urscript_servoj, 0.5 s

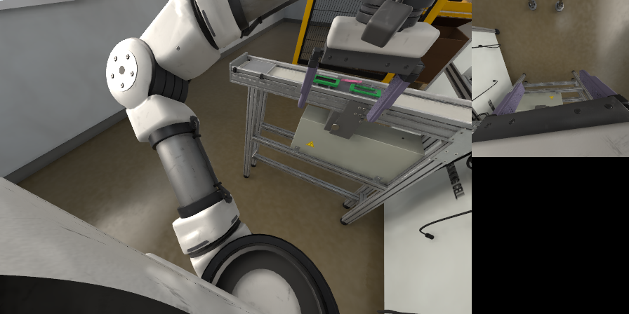R joints -58 117 48 108 47 115 107, 554 -43 189, 0 1 -100, -3 100 0, 110. Torso joints 474. Base. Head 22 50. Camera 242 29 359, 60 24 -77, 38 -93 0
servoj([-1.0076, 2.0476, 0.8359, 1.8884, 0.8194, 2.0107, 1.8706])
rq_move(0)
set_torso([0.474])
set_base([0.000, 0.000, 0.0000])
set_head([0.3854, 0.8722])

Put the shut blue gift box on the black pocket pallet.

servoj([-1.0083, 2.0480, 0.8342, 1.8896, 0.8188, 2.0099, 1.8694])
set_base([0.105, -0.036, -0.2000])
